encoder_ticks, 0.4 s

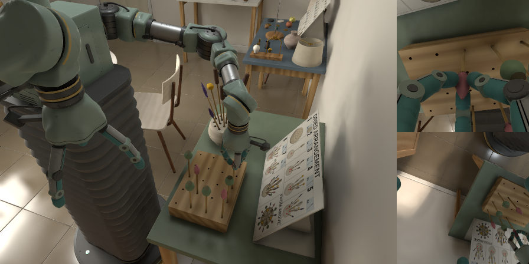R joints 118 53 -92 108 -115 130 100, 431 -283 498, 0 0 -100, 0 100 0, 142, tips 0 -82 147, 71 41 147, -71 41 147. L joints 82 18 -98 72 -122 92 -35, 577 95 193, 0 0 -100, 46 -89 0, 12, tips 0 14 147, 12 -7 147, -12 -7 147. Torso joints 481. Base. Camera 761 -485 862, -36 66 -66, 89 45 -4
3389,2652,998,3271,739,3533,3182,142,0,-82,147,71,41,147,-71,41,147,2982,2255,931,2871,665,3098,1647,12,0,14,147,12,-7,147,-12,-7,147,481,0,0,2048

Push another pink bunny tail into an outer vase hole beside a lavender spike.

3389,2652,998,3272,739,3533,3182,142,0,-82,147,71,41,147,-71,41,147,3012,2260,931,2896,672,3123,1652,0,0,1,140,-3,2,138,3,2,138,481,0,0,2048
